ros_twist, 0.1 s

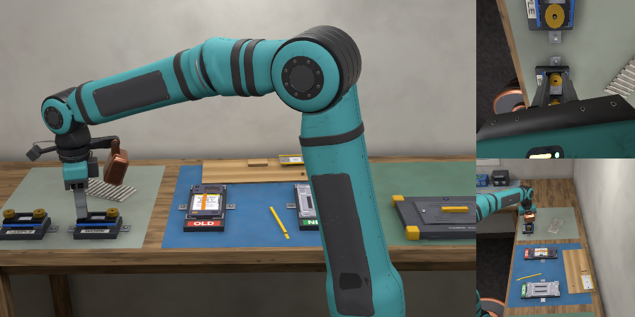R 603 374 51, 0 0 -100, 96 -28 0, 24. Camera -651 640 696, 81 -42 -40, -47 -88 -2

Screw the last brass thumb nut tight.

twist: {linear: {x: 0.000, y: 0.000, z: 0.000}, angular: {x: 0.00, y: 0.00, z: -0.67}}
gripper: {position: 0.019}
